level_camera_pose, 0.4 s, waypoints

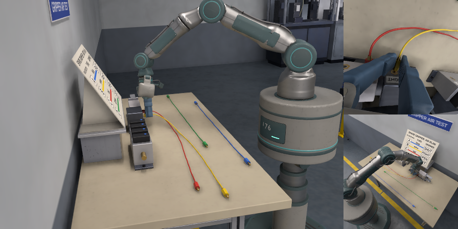R -128 500 1420, 4 98 -20, 18 -21 -96, 12. Base. Camera 554, -1 33 94, 100 4 0
R468625605504598480518479404012 B500500500

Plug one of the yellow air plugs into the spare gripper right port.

R465625604504598480518479404000
